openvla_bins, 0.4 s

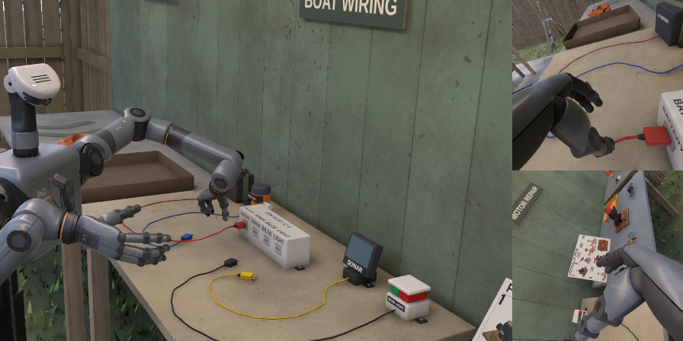R -215 112 1299, 78 -14 61, 58 54 -61, 96, tips 17 -13 122, 29 106 123, 6 107 125, -18 107 121. L -133 147 2200, 16 85 51, 75 23 -62, 54, tips 17 -11 123, 27 -82 125, 6 -82 124, -13 -40 67. Base. Camera 858, 3 -96 -28

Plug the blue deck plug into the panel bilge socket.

128 128 128 128 128 128 255 128 128 128 128 128 128 128 128 128 128 128 128 67 147 119 149 96 96 142 128 128 128 128 128 128 128 129 128 128 128 128 128 128 128
